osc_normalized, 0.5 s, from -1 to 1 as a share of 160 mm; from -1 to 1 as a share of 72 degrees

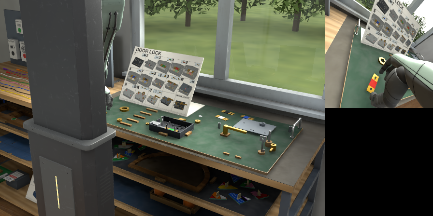R 484 442 39, 0 0 -100, 83 -55 0, 43, tips 20 14 144, 20 99 145, 8 53 89, -13 49 79. Base. Camera -800 -758 735, 78 51 -37, 55 -83 1

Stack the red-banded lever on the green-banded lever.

[0.016, 0.017, -0.078, 0.000, 0.000, 0.000, 0.25, -0.007, 0.001, 0.000, 0.000, 0.000, 0.000, 0.000, 0.000, 0.000, 0.000, 0.000, 0.000, 0.000, 0.000, 0.000]
